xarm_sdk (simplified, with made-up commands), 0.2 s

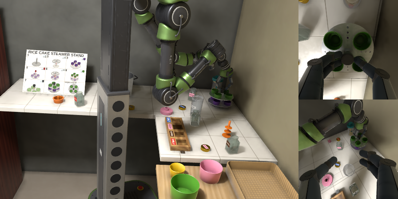R 431 -20 1246, 54 55 -64, 72 -70 0, 54, tips 0 -36 145, 12 35 147, -12 35 146. L 703 111 1029, 0 0 -100, 92 -40 0, 28, tips 0 22 145, 12 -23 147, -12 -23 146. Base. Camera -481 -1343 1708, 36 84 -41, 93 -37 8
right.set_servo_cartesian([430.6, -20.1, 1246.4, -180.0, -50.1, 45.8])
right.set_gripper_position(364)
right.move_thumb(0.0, -36.0, 145.0)
right.move_index(11.5, 35.1, 146.6)
right.move_middle(-11.5, 35.0, 146.3)
left.set_servo_cartesian([702.9, 111.4, 1028.6, -180.0, 0.1, 66.4])
left.set_gripper_position(187)
left.move_thumb(0.0, 22.3, 145.1)
left.move_index(11.5, -22.6, 146.7)
left.move_middle(-11.5, -22.5, 146.3)
base.move(0.0, 0.0, 0.0)

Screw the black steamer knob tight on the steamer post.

right.set_servo_cartesian([430.8, -20.0, 1246.4, -180.0, -50.1, 45.8])
right.set_gripper_position(367)
right.move_thumb(0.0, -36.3, 145.1)
right.move_index(11.5, 34.8, 146.6)
right.move_middle(-11.5, 34.7, 146.3)
left.set_servo_cartesian([702.9, 112.1, 1028.6, -180.0, 0.1, 66.3])
left.set_gripper_position(58)
left.move_thumb(0.0, 13.9, 142.8)
left.move_index(11.5, -16.2, 145.0)
left.move_middle(-11.5, -16.8, 145.5)
